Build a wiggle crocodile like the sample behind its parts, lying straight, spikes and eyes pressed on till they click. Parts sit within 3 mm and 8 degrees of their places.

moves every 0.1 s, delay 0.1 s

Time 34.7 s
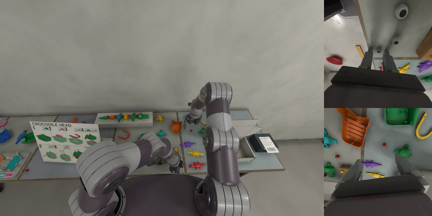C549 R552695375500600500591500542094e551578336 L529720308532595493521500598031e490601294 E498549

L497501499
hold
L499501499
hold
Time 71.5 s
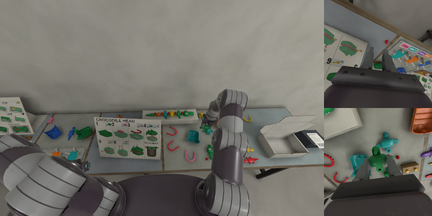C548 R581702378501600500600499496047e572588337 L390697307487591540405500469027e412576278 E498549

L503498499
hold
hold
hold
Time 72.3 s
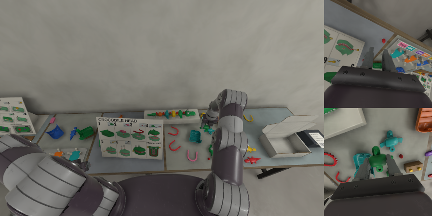C548 R580702377500600500600500496047e570588337 L389696307487591540405500469027e409576277 E498549

hold
R501499496 L498499505500503500506
R502499491500499500500 L494499513500506500500
R504499484500498500500 L490498525500511500500
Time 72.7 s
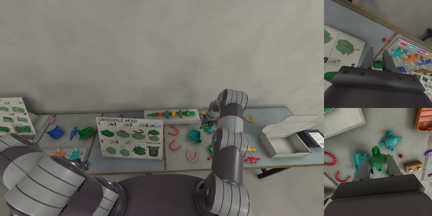C548 R580702377500600500600500496047e569588337 L388696309488591541404500472033e408576278 E498549

R506499479500498500500 L487497534499516500500
R506499476500498500500 L485497540500518500500
R506500474500497500500 L485498542501519500500
R505501474 L488500543500519500500
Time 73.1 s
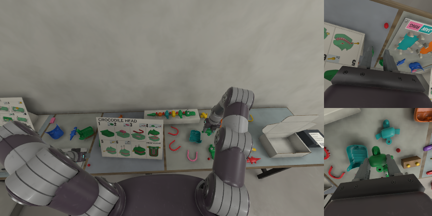C549 R583702368500600500600500500047e572584334 L382696324498591542400500495033e402576287 E498549

R503503474500499501500 L491503544500519500500
R501504476 L493505545501519500500
R499505477 L494506545501519500500
R499505478 L497507544501518500500
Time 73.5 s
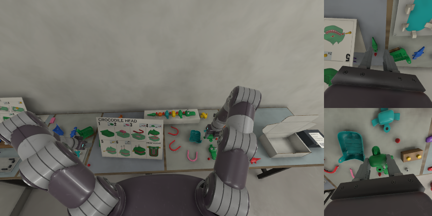C549 R584703357500600501600500501047e575581332 L379698343510591540403501524033e396581300 E498549

R499505479 L500509543502515500500
R499503485 L505512542502511500500
R500502490 L510515540501508500500
R501500495 L513516538501505500500
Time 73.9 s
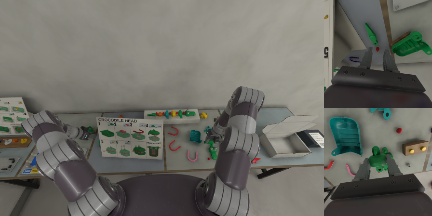C549 R584705350500600501600500501047e577580331 L379702359518591538409501542033e397593310 E498549

L513515534502503500500
L511511525502502500500
L507507516
L503502508
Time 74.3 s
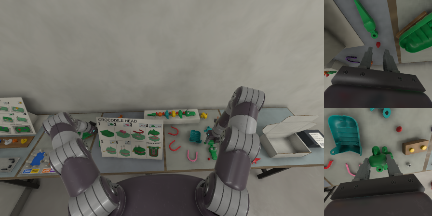C549 R584705349500600500600500501047e577580330 L384709374521591537412501548033e401604317 E498549

hold
R500500499
L501499499
hold
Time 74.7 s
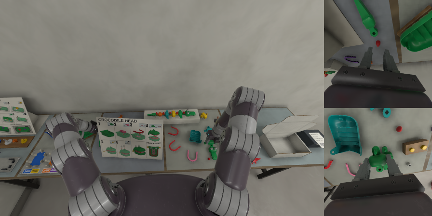C549 R584705349500600500600500501047e577580330 L384710376521590538412500548033e402606318 E498549

L500499499500501500500
hold
hold
hold
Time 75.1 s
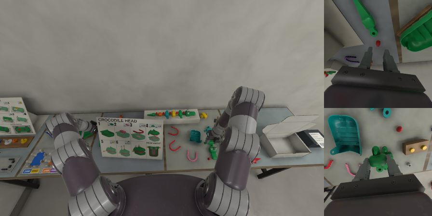C549 R584705349500600500600500501047e577580330 L384710376521590537413500549033e402606318 E498549

L501499499
L502499499
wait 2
L501498499
hold
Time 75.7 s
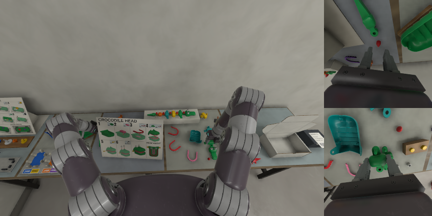C549 R584705349500600500600500501047e577580330 L385710376521590537413500549033e402606318 E498549

L501499499
hold
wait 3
R504503503
R509508509500499499500
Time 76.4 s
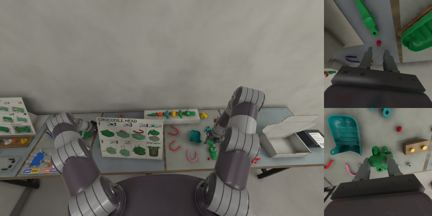C549 R584705349500600500600500501047e577580330 L385710376521590537413500549033e402606318 E498549

R514513515
R516517517
R513515512
R507511506501500499500
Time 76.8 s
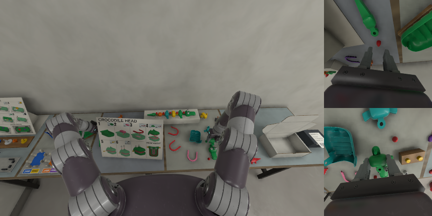C549 R589712355500600500600500502047e580587332 L385710376521590537413500549033e402606318 E498549

R503507502
R501506500
R500507499
R500508499500500500500
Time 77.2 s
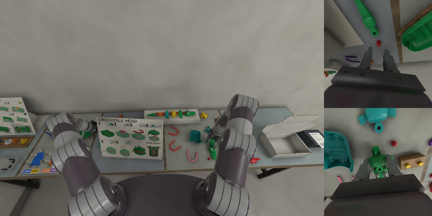C549 R590716357501600500600499502047e581592333 L385710376521590537413500549033e402606318 E498549

R500510499
R500513499
R500516499
R500518500
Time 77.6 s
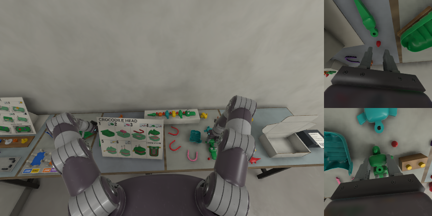C548 R591717358502600499600499502047e581595335 L385710376521590537413500549033e403606319 E498549

hold
R501502499
hold
hold
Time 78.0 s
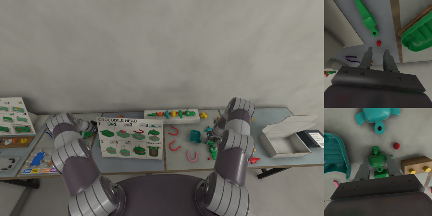C548 R590721357501600500600499502046e581598335 L385710376521590537413500549033e402606319 E498549

hold
R500501499
R500500499
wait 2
L501503500
L502509502499500501500
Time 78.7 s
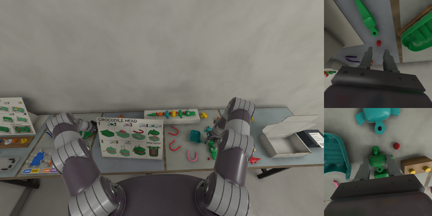C549 R590721357501600500600499502046e581598334 L385710376521590537413500549033e402606318 E498549

L504515505
L505520506499499501500
L504519505499499501500
L503514503499500501500
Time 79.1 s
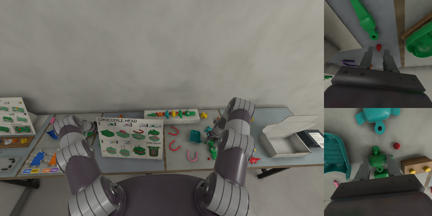C549 R590721357501600500600499502046e581598334 L386718378520591536412500548033e403613320 E498549

L502509501
L501506500
L500503499
hold
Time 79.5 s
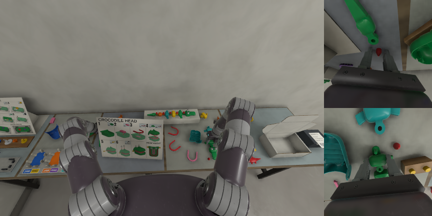C549 R590721357501600500600499502046e581598334 L387722379519592535413500548033e404618320 E498549

hold
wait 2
R501500499500500500517 L501501499500500500467
hold
hold
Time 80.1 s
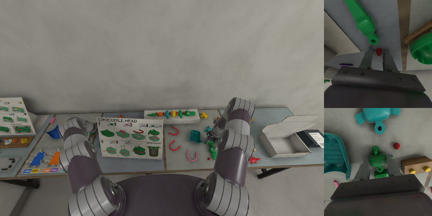C548 R590721357500600501600500502048e581598335 L387722379520592535413501549016e404618321 E498549

hold
R500495499 L499498498
R500489499 L499492497
R499482499500497499500 L496481493
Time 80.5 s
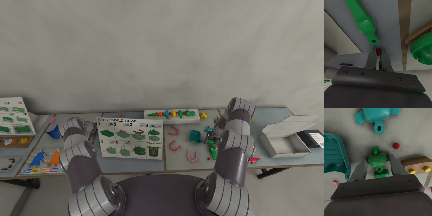C549 R590721357500600500600500502063e581597334 L387722379520592535412500548015e404618321 E498549

R499477498500494498500 L493470485
R498476499500490498500 L489465475
R498481499499485498500 L487466466499499500500
R498485500499482497500 L486470459499497500500
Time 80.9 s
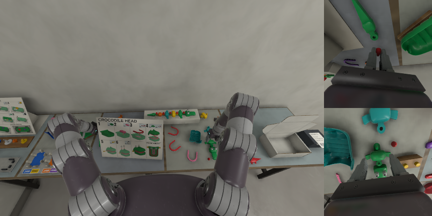C549 R590712357503600501599497511063e579589333 L384711373519591536412499548015e401605318 E498549

R497487500500482496500 L488475453499495500500
R497487500499482496500 L492480449499493500500
R497487499499481497500 L498485447499491499500
R498487499499481497500 L504488446499490499500
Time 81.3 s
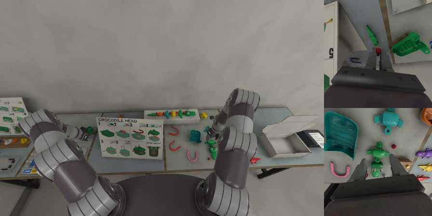C549 R589707357507600501594493534063e576583332 L379701357516592537410499543015e397588308 E498549

R498487499498482497500 L509491445499489500500
R498487500498482496500 L515493447499488500500
R497488500499481496500 L522494451500488499500
R497488500500481497500 L530495458500488499500
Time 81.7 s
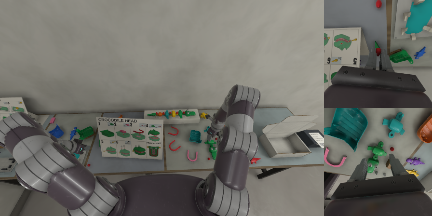C548 R587701357512599502578489562063e573578331 L382696332509592539403499526015e396578295 E498549

R497487501501482497500e497494498 L540496465499488500500e528490480
R497488500501482497500e497494498 L547497474499489500500e537492485
R496489501501482497500 L551497483500492499500
R493492501501482497500 L553497492500495499500
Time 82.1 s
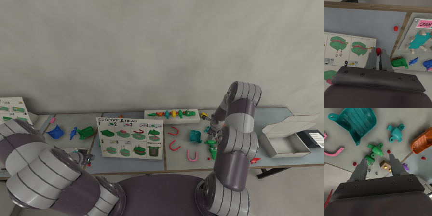C548 R586695358515599507556485581063e570573330 L397694318502592540400499508015e408573287 E498549

R490495501501481497500 L555497500500497499500
R488498501501481497500 L556497505500498499500
R487499501502482497500e494500499 L556496507501499499500e541496511
R487499501502481497500 L557496507
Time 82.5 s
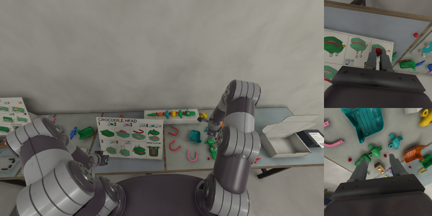C548 R582693359517598513531482593063e566571328 L420693317500592539400499501015e426571287 E498549

R487499501503481497500e493502493 L557497507501500499500e538496525
R486499501503481498500 L556496506501499499500
R486500501503481498500 L555497506
R486500500503481498500 L555496506501500498500
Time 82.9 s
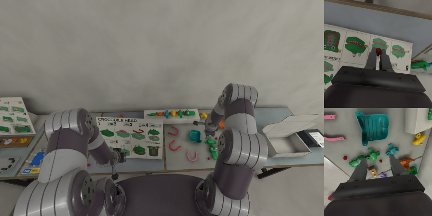C548 R576693360516596521503478598063e562571323 L443691320498592539400498499015e445569295 E498549

R486501499502482498500 L554496506500499498500
R486502500502482499500 L546497505
R487502501503482499500 L532498505
R489501501503485499500 L518499502
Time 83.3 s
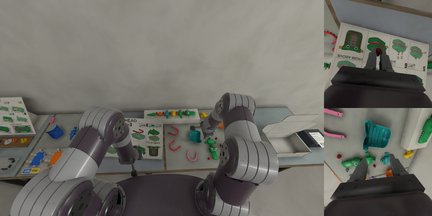C548 R571693361512595528479475594063e558574316 L463690323498592540400499498015e464568296 E498549

R491500499502490500500 L508498501
R495500499501495500500 L502499500
hold
hold
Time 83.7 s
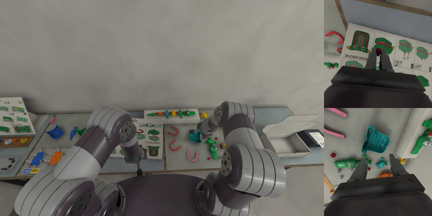C548 R567694361507594534460472587063e557577310 L469690324499592539400500498015e468568296 E498549

R499499499500500500500
hold
hold
hold
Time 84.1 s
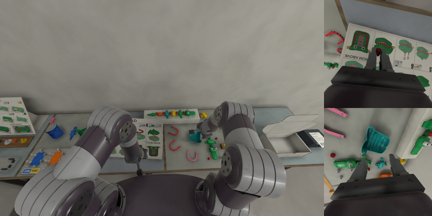C548 R566694361507594533460472587063e557577310 L469690324499592540400500498015e468568295 E498549

L498499499
hold
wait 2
B500496500
B501485500
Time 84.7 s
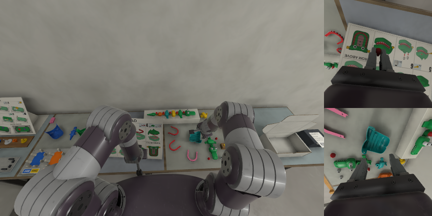C548 R566694361507594533460472587063e557577310 L469690324499592540400500498015e467568295 E498549

R501499499 B502471500
L504499500 B502457500
B502447500
B503443500
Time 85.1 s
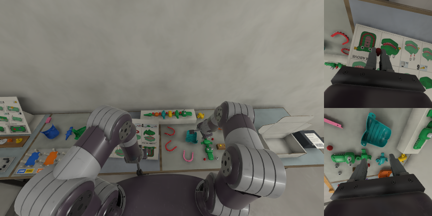C548 R568693361507594534460472587063e563577311 L471690324500592540400500498015e473568296 E498549

R500499499 B503444500
B503449500
B502459500
B502473500
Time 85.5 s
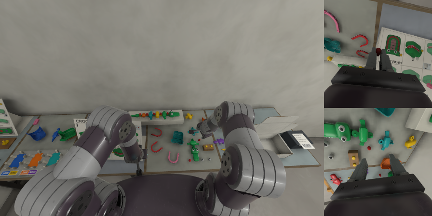C548 R566694361506594533460472587063e558577310 L468690324499592540400499498015e469568296 E498549

B501487500
B504492500
B512485500
B522473500
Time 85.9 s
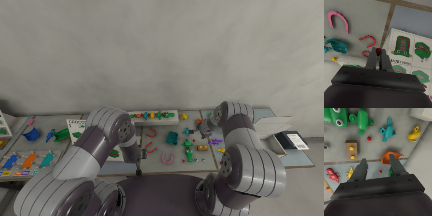C548 R565694361507594534460472587063e556577311 L468690324499592540400500498015e466568296 E498549

B529463500
B533456500
B534454500
B532457501
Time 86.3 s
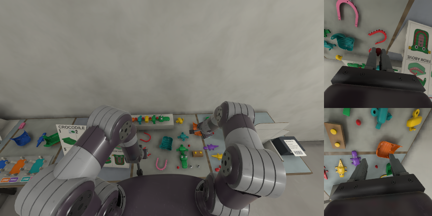C548 R567694361506594533460472587063e557577310 L469690324499592540400500498015e468568296 E498549

B527464501
B520474500
B511486500
hold
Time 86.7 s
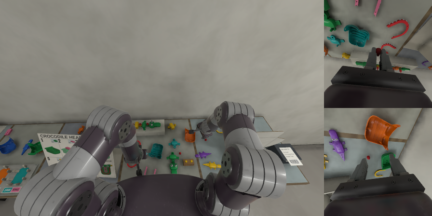C549 R565694360506594533460472587063e555577309 L468690323499592539400499498015e466568294 E498549

hold
hold
hold
hold
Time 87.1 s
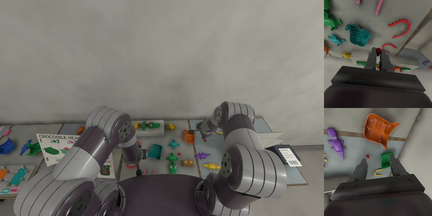C548 R566693361507594534460472587063e557577311 L469690324499592540400500498015e468568296 E498549

hold
hold
hold
L506495498499500498500
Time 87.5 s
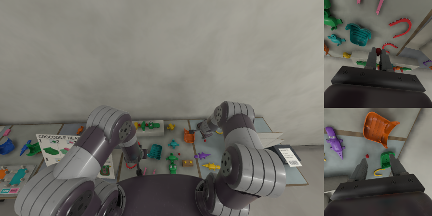C549 R566694361506594533460472587063e557577310 L469690324499592539400500498015e467568295 E498549

L516490498498501496500
L531484496496502492500e504485488
L542482494493502490500
L549486493490502491500
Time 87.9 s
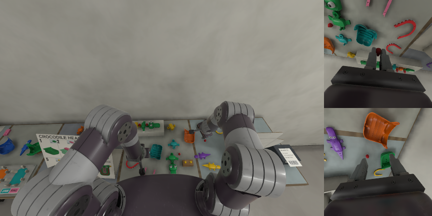C548 R566694361507594533460472587063e557577310 L476686323505593537400506499015e469564292 E498549

L551493493487502495500
L546499493487501499500
L541503494487501502500
L536510494488501504500
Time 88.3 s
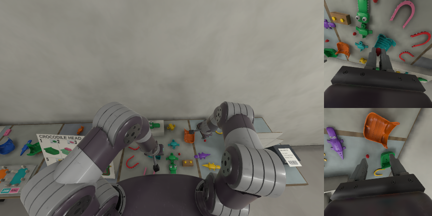C548 R566694361507594534460472587063e557578310 L496684321512597521401512499015e478561293 E498549

L529520495491500504500
L524527496493500504500
L520531498498500503500
L516534499503500503500
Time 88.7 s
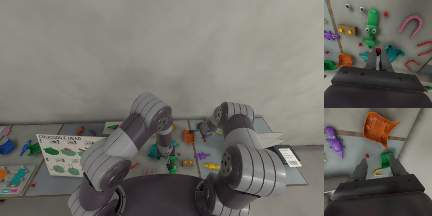C549 R566694361507594533460472587063e556578310 L509692319505600507400505498015e495566304 E498549

L514530501510500503500
L511525503515500502500
L509520504518500501500
L507517503518499501500
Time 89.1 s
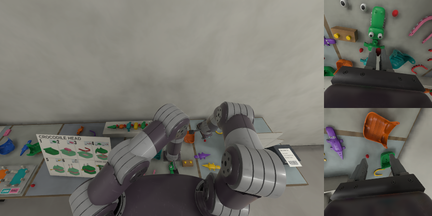C549 R566694361507594533460472587063e556578310 L515705319501598518400501499015e509579304 E498549

L504512502515500501500
L502508501511500500500
hold
L499501500502500500500
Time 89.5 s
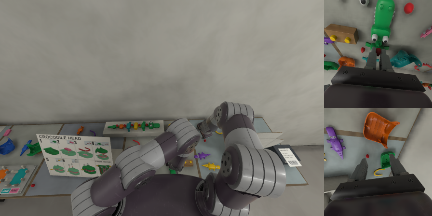C548 R566694361507594533460472587063e556578310 L517711321499592539400500498015e517588298 E498549

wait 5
L499499499
hold
hold
L499501499
L500504500
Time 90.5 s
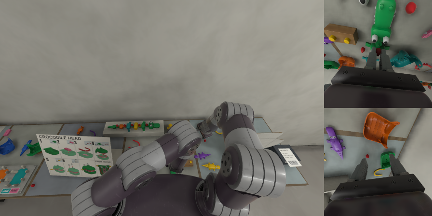C548 R566694361506594533460472587063e556578310 L517711321499592540400500498015e518589298 E498549

L500506500
L500506500
L499505499
L499504499
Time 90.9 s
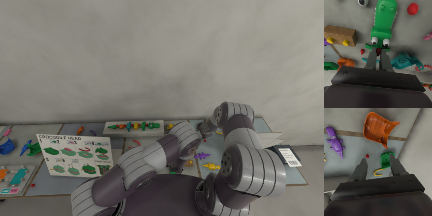C548 R566694361506594533460472587063e556578310 L518714321499592540400500498015e518591298 E498549

L499505499
L499505499
L499504499
L500503499
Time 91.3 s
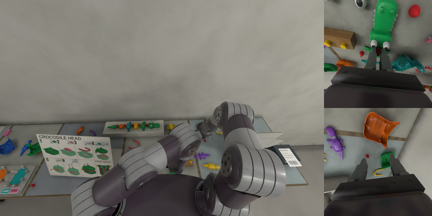C548 R566694361506594533460472587063e556578310 L517716321499592540400500498015e519594298 E498549

hold
L499501499
hold
hold
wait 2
